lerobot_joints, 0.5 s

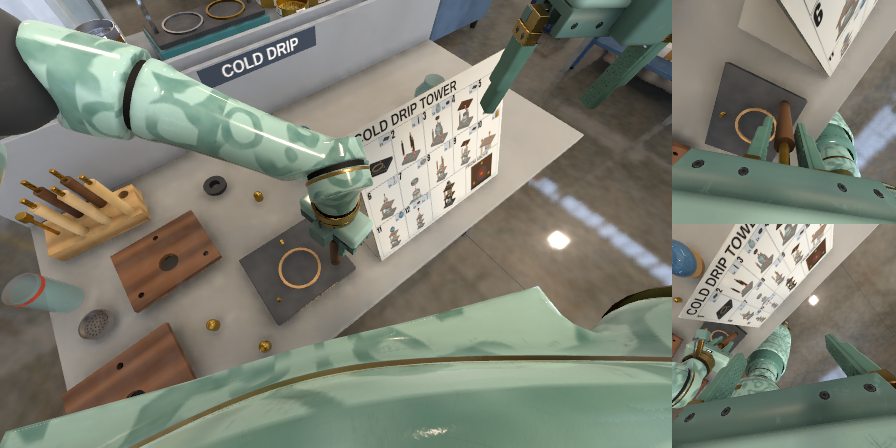R joints 124 72 -84 129 -117 137 19, 350 -306 1100, 0 0 -100, -18 -98 0, 110. L joints 107 -5 -117 104 -109 73 -149, 342 -61 840, -1 1 -100, -81 -58 0, 31. Torso joints 279. Base. Camera 152 -16 1294, 45 -11 -89, -24 -97 0
{"right_j1.pos": 124.4, "right_j2.pos": 72.2, "right_j3.pos": -84.4, "right_j4.pos": 128.5, "right_j5.pos": -116.9, "right_j6.pos": 136.6, "right_j7.pos": 19.3, "right_grip.pos": 100, "left_j1.pos": 107.3, "left_j2.pos": -5.0, "left_j3.pos": -116.6, "left_j4.pos": 103.8, "left_j5.pos": -108.6, "left_j6.pos": 73.3, "left_j7.pos": -148.5, "left_grip.pos": 28, "t1.pos": 278.7, "forward.pos": 0.0, "left.pos": 0.0, "turn_left.pos": 0.0}

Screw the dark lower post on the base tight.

{"right_j1.pos": 123.9, "right_j2.pos": 72.2, "right_j3.pos": -84.5, "right_j4.pos": 128.6, "right_j5.pos": -116.9, "right_j6.pos": 136.1, "right_j7.pos": 19.6, "right_grip.pos": 100, "left_j1.pos": 100.9, "left_j2.pos": -1.8, "left_j3.pos": -111.5, "left_j4.pos": 104.3, "left_j5.pos": -117.2, "left_j6.pos": 81.1, "left_j7.pos": -90.2, "left_grip.pos": 28, "t1.pos": 281.2, "forward.pos": -0.1, "left.pos": 0.1, "turn_left.pos": 0.0}
